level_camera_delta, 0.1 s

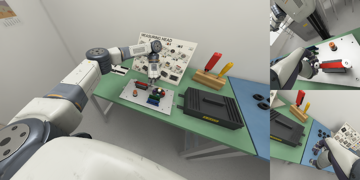R 554 320 62, -1 100 0, 57 0 82, 28, tips 15 26 125, 24 68 125, 7 68 125, -10 40 66, -21 40 60. L 98 434 434, 0 100 0, -3 0 100, 17, tips 8 -30 124, 24 -63 126, 6 -60 124, -10 -43 56, -22 -42 51. Base. Head 23 49. Camera 506, 0 76 66, 100 0 0

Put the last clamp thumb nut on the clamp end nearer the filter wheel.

R498499500500500500501t500500500i500500500m500500500l500500500 L498500501500450500515t503507500i500491499m500491500r500502502l500501501 B500500500 E499500
